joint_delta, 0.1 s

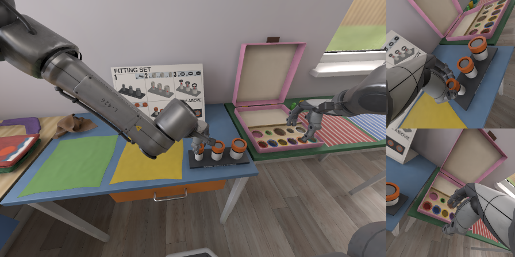R joints 118 118 -111 128 -101 62 -134, 444 -421 917, 0 0 -100, 99 -17 0, 60, tips 12 13 134, 26 89 135, 7 89 136, -11 44 71. L joints 117 35 -114 133 43 -50 114, 479 -85 842, 0 1 -100, -84 54 0, 29, tips 15 -28 134, 26 -72 135, 6 -74 135, -12 -47 60. Torso joints 544. Base. Head -8 42. Camera 136 -13 1250, 74 -10 -67, -14 -99 0

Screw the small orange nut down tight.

R500501500499501501499501t500500501i500500500m500500500r500499500 L491546458461437721281485t505456480i497523492m500523490r500501500 B500500500 E501500
